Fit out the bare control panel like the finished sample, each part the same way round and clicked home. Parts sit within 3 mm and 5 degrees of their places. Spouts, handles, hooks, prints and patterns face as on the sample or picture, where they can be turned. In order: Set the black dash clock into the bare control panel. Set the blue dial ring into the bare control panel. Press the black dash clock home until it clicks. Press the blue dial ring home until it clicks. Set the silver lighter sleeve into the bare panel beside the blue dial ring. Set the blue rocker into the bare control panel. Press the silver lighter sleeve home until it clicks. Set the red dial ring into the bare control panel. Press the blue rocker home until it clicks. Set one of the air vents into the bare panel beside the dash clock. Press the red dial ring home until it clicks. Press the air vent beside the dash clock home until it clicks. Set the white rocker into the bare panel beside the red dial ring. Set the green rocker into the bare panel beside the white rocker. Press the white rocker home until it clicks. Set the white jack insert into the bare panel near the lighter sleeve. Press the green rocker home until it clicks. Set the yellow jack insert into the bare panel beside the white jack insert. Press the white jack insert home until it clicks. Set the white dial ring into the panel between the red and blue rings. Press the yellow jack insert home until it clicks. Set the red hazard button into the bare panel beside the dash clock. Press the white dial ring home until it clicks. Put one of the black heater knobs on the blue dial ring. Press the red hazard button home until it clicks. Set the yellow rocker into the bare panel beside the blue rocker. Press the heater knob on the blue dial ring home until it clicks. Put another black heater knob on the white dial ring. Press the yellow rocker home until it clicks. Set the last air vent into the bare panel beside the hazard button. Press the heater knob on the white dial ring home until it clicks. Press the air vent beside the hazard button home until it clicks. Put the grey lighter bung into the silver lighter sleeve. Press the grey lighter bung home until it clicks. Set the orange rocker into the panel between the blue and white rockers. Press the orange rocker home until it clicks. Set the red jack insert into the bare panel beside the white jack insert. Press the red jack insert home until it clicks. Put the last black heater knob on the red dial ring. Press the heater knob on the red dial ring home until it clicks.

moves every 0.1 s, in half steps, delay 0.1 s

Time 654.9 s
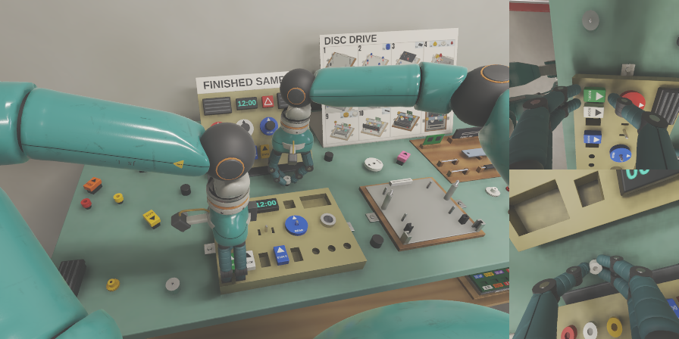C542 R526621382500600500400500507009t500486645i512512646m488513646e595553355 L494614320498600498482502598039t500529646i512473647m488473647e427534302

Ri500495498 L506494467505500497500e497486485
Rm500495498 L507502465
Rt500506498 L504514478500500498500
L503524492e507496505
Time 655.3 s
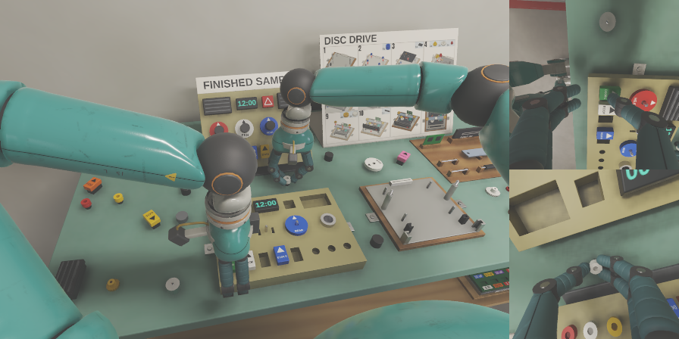C542 R526621382500600500400500507009t500486645i512512646m488513646e595553355 L495613314499600500482499598039t500528646i512472647m488473647e426532299

L500526498e525464498
Rt500507497 L498528498t500501501e531450496
L498526498e522474502
Rm500494498 Lt500503503
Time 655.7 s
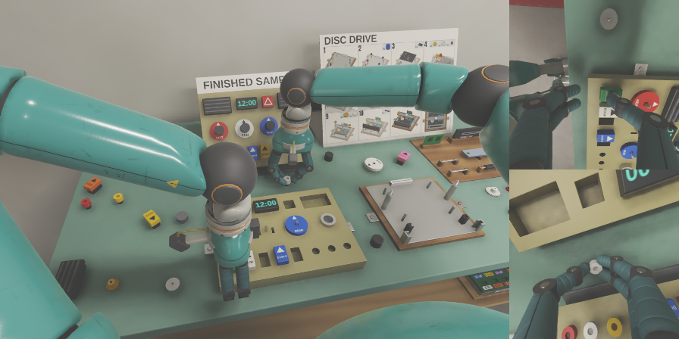C542 R526621382500600500400500507008t500487645i512512646m488513646e595553355 L495615314500600503482497598037t500526643i512472647m488473647e429525298

Ri500494498 Li500500499
Lt500504504
Lt500505504
Rt500508497 Lt500506504
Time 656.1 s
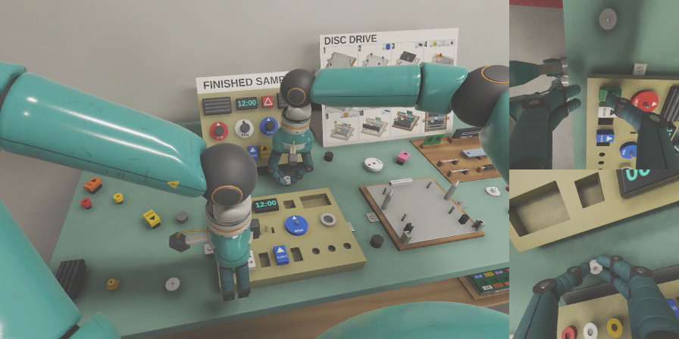C542 R526621382500600500400500507008t500487645i512512646m488513646e595553356 L495614314499600504482496598036t500525644i512473646m488473647e430523297

R500492502m500493498e500488498 L499520496492500499500t500507504e513492506
R500468498e503476494 L500506498496500499500e539446487
R504446491500500502500e511468494 L497490504498500500500t500507503e546430472
R513438462e528462491 L485474516t500507502e502472468
